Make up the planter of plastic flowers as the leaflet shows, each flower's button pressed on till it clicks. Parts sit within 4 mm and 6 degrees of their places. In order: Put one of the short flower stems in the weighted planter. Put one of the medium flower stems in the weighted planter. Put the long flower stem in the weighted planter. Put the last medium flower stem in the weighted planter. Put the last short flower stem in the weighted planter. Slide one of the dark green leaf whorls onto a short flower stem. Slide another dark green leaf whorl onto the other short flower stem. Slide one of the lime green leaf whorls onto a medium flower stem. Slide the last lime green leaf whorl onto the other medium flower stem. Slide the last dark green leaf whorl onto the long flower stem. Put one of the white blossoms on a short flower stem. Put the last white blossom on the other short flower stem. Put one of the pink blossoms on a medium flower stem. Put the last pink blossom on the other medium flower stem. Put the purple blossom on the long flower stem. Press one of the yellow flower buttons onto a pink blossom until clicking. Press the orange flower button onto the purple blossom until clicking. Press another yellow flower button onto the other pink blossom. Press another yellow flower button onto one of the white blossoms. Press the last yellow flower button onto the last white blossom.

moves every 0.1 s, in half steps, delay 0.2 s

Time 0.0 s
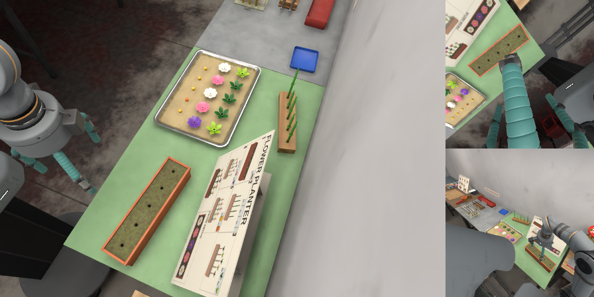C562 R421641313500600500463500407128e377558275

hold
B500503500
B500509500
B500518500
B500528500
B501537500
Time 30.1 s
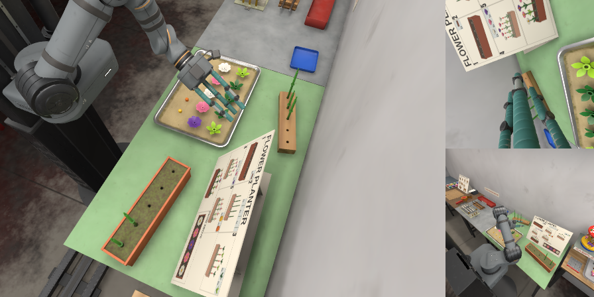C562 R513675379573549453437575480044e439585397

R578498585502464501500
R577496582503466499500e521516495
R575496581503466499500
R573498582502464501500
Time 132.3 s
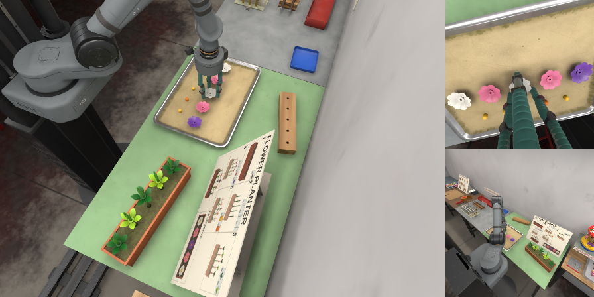C562 R491712427500600500513500401049e469584419

hold
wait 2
R500486500
R497470492500498500500
R491452469500496500500
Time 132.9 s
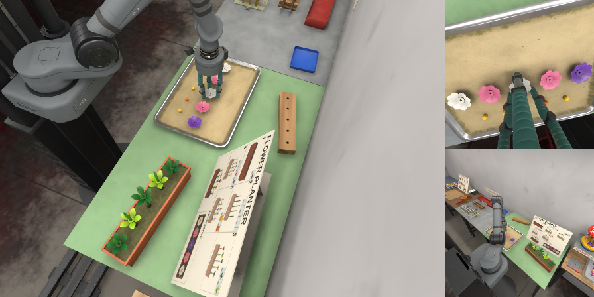C562 R491712427500600500513500401049e469584418

R487442442500496500500
R481446418501494503500
R478456406499492502500
R477460401499492502500
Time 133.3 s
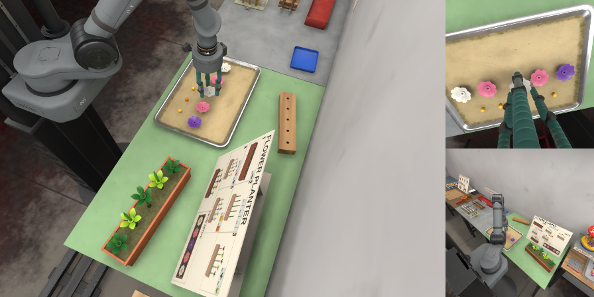C562 R489702421501600500515500401049e463576411

R477460401499492502500
R477462401499492502500
R477462401497492501500
R477462401497492501500
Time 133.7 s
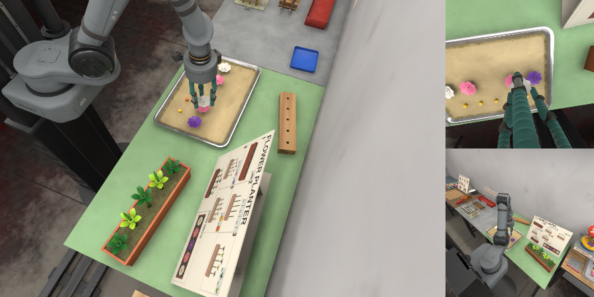C562 R484692397501600501522501403049e452566390

R477462401499492502500
R477462401499492502500
R477462401499492502500
R477462401499492502500
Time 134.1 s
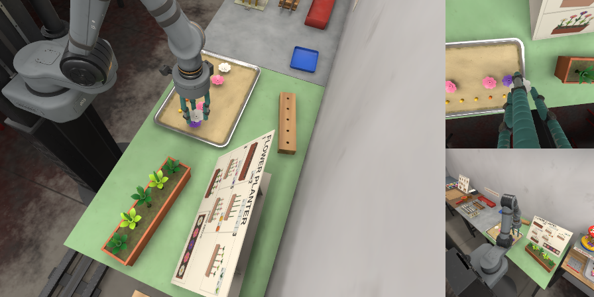C562 R479684378501600501528501404049e444563379

R478462401497492501500
R478462403497492501500
R478464406499492502500
R481470418500494500500
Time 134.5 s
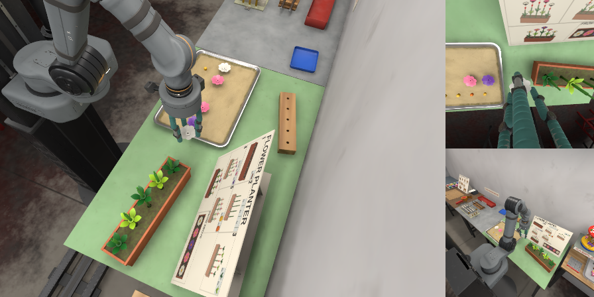C562 R474676357500600501534501406049e434560367

R484480434498494499500
R491490457
R495498475
R499500488499500502500
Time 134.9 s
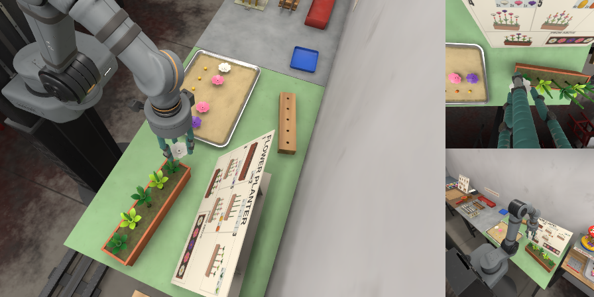C562 R469669338500600501539500408049e427560358

R500500496
hold
hold
hold
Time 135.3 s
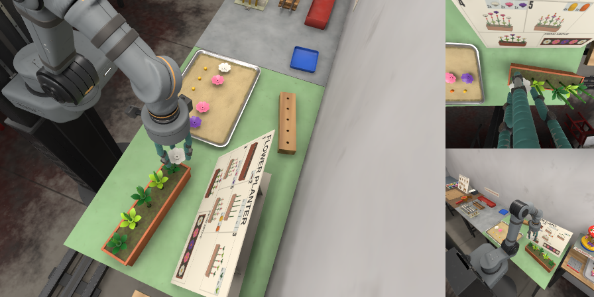C562 R469669335500600500540501408049e427560357

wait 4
R490502502
R481506506
R472508511
R467510512
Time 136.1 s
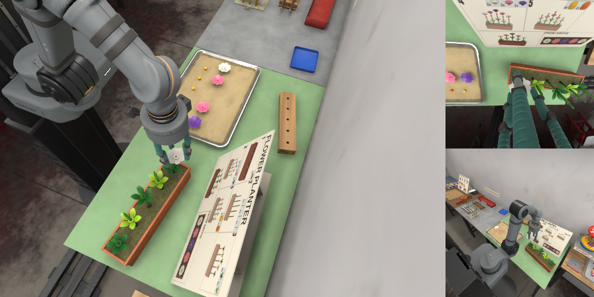C562 R468669336500600500540500408049e426560357

R478512509
R490516502
R498520499
R500522500
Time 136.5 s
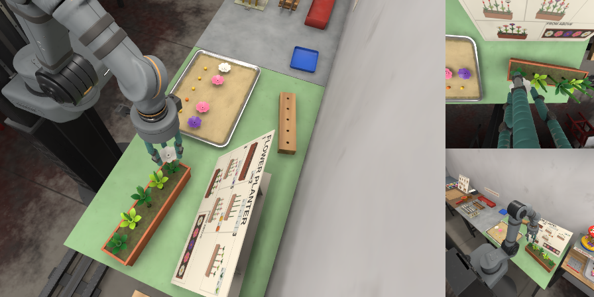C562 R462672338500600500540500408049e423559358

R500518500
R500514500
hold
R500502500
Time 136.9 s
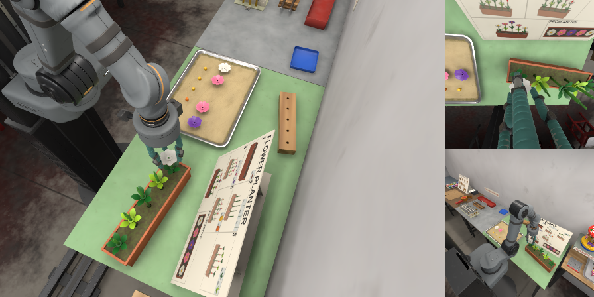C562 R462676338500600500540500408049e426560357

hold
hold
R500502500500500500511
hold
hold
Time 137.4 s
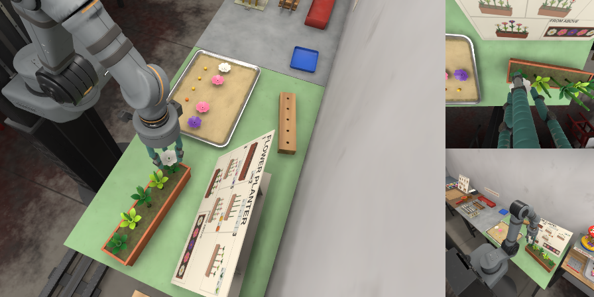C562 R462676338500600500540500408049e426560357

hold
hold
hold
hold
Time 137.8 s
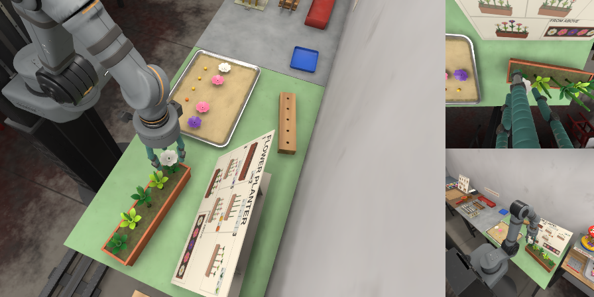C562 R462677338500600500540500408060e426560357

R503486504
R503472511
R510470532500502500500
R518478556500506500500
R529492580500508500500
